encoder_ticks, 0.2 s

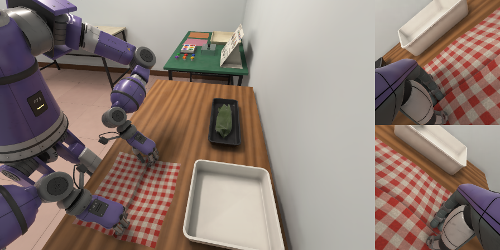R joints 44 63 -78 126 0 -64 86, 340 -203 815, 1 0 -100, 100 -3 1, 16, tips 15 27 124, 21 57 126, 4 59 125, -13 59 122. L joints 75 31 -111 118 8 -77 101, 351 29 815, 0 0 -100, -99 14 0, 19, tips 15 -27 124, 21 -62 125, 4 -60 125, -13 -56 122. Torso joints 497. Base. Camera 590 -372 1395, -13 74 -66, 99 17 0
2548,2759,1157,3477,2051,1325,3026,16,15,27,124,21,57,126,4,59,125,-13,59,122,2903,2398,780,3387,2144,1167,3201,19,15,-27,124,21,-62,125,4,-60,125,-13,-56,122,497,0,0,2048

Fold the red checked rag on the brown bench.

2548,2759,1156,3475,2050,1325,3026,6,15,32,124,21,50,125,4,54,125,-13,53,122,2901,2397,778,3383,2139,1168,3202,10,15,-33,124,21,-58,125,4,-56,125,-13,-50,122,497,0,0,2048
